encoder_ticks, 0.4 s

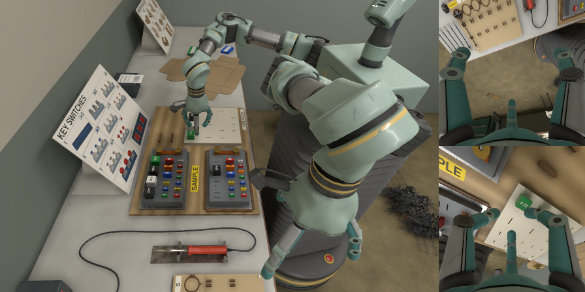R joints 101 34 -105 98 -112 95 -47, 516 -167 99, 1 0 -100, -17 -99 -1, 49, tips 0 -32 147, 28 17 147, -28 16 146. L joints 114 -10 75 86 -59 -141 61, 430 438 354, 0 0 -100, 0 -100 0, 142, tips 0 82 147, 71 -41 147, -71 -41 147. Torso joints 307. Base. Camera 617 605 754, -17 -69 -70, -98 21 4
3193,2435,854,3163,779,3132,1518,49,0,-32,147,28,17,147,-28,16,146,3346,1940,2897,3028,1379,441,2740,142,0,82,147,71,-41,147,-71,-41,147,307,0,0,2048

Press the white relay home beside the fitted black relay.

3179,2513,821,3127,772,3104,1412,49,0,-32,147,28,17,147,-28,16,146,3346,1940,2897,3027,1379,441,2740,142,0,82,147,71,-41,147,-71,-41,147,307,0,0,2048
